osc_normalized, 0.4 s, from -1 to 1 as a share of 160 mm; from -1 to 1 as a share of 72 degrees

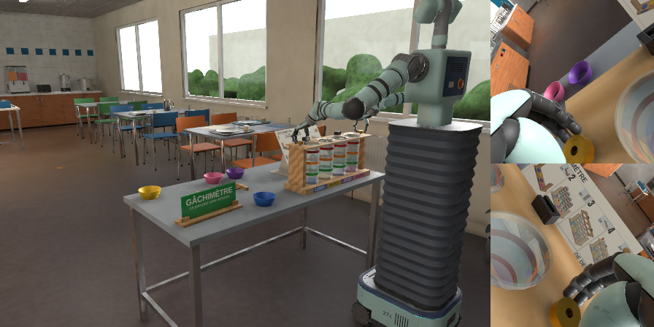R 441 -136 267, 0 0 -100, 96 28 0, 36, tips 12 15 104, 18 64 105, 3 64 105. L 450 389 267, 0 0 -100, -96 -28 0, 36, tips 12 -15 105, 18 -64 105, 3 -64 105. Base. Camera -754 1767 621, 74 -62 -25, -64 -77 -1

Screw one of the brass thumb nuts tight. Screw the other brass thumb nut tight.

[0.009, -0.004, -0.018, 0.000, 0.001, 0.083, 0.08, 0.000, 0.000, 0.000, 0.000, 0.000, 0.000, 0.000, -0.004, 0.007, -0.003, 0.023, -0.018, 0.000, 0.001, 0.017, 0.08, 0.000, 0.000, 0.000, 0.000, 0.000, 0.000, 0.000, 0.000, 0.000, 0.000, 0.000, 0.000]
